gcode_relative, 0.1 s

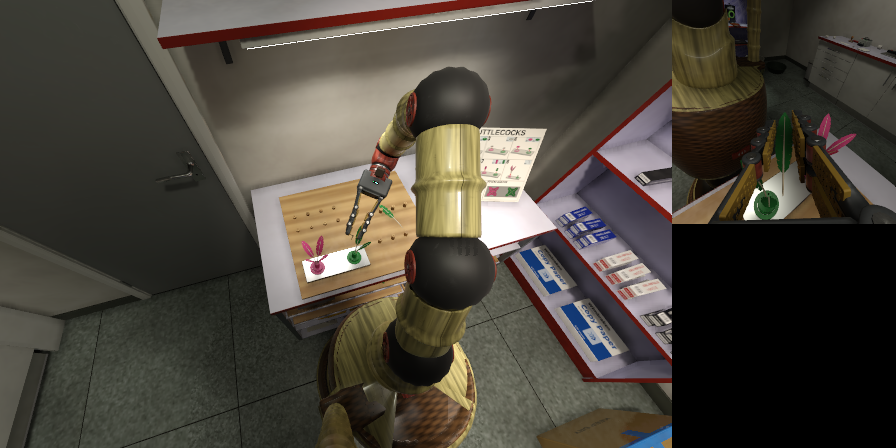R 371 -21 246, -64 66 -39, 65 74 18, 22. Camera 41 165 897, 49 -19 -85, -35 -94 0

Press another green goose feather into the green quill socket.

G91 G1 X-3.9 Y2.9 Z-7.6 A-0.8 B1.9 C-0.7 S16.0
